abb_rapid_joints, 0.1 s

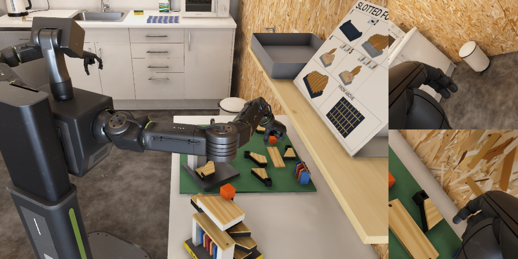R joints 116 83 -120 86 58 -61 58, 506 -604 874, 3 -7 -100, 70 -72 7, 42, tips 13 2 105, 13 77 105, 5 37 63, -8 34 56, -18 33 50. L joints 135 75 -121 111 88 -56 23, 523 319 1001, 14 -4 -99, -96 25 -14, 60, tips 13 -3 105, 20 -75 105, 5 -76 105, -9 -33 56, -18 -32 50. Torso joints 592. Base. Camera -560 -761 1561, 76 37 -53, 44 -90 1
T_ROB_R: MoveAbsJ [115.7,83.5,-120.0,86.3,58.2,-61.0,57.9], vmax, fine, tool0;
T_ROB_R: g_MoveTo 41.7;
T_ROB_R: Set_thumb [12.9,2.4,104.6];
T_ROB_R: Set_index [12.9,76.7,105.0];
T_ROB_R: Set_middle [5.2,36.6,62.5];
T_ROB_R: Set_ring [-8.2,34.0,55.8];
T_ROB_R: Set_little [-17.8,32.9,50.2];
T_ROB_L: MoveAbsJ [134.8,75.2,-120.6,111.3,88.1,-55.8,23.3], vmax, fine, tool0;
T_ROB_L: g_MoveTo 60.3;
T_ROB_L: Set_thumb [12.9,-2.5,104.7];
T_ROB_L: Set_index [19.8,-75.1,105.3];
T_ROB_L: Set_middle [4.9,-75.6,105.5];
T_ROB_L: Set_ring [-8.6,-33.5,55.5];
T_ROB_L: Set_little [-18.1,-32.4,49.7];
Set_torso [591.6];
Set_base [0.0,0.0,0.0];

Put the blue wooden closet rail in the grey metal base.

T_ROB_R: MoveAbsJ [112.1,80.1,-119.4,71.0,61.4,-58.3,56.1], vmax, fine, tool0;
T_ROB_R: g_MoveTo 41.5;
T_ROB_R: Set_thumb [12.9,2.2,104.5];
T_ROB_R: Set_index [13.0,76.8,105.0];
T_ROB_R: Set_middle [5.2,36.8,63.1];
T_ROB_R: Set_ring [-8.3,34.3,55.8];
T_ROB_R: Set_little [-17.2,32.4,50.3];
T_ROB_L: MoveAbsJ [134.8,75.2,-120.6,111.2,88.2,-55.8,23.2], vmax, fine, tool0;
T_ROB_L: g_MoveTo 60.6;
T_ROB_L: Set_thumb [13.0,-2.6,104.7];
T_ROB_L: Set_index [19.8,-75.3,105.3];
T_ROB_L: Set_middle [4.9,-75.8,105.5];
T_ROB_L: Set_ring [-8.7,-33.4,55.5];
T_ROB_L: Set_little [-17.4,-32.7,49.0];
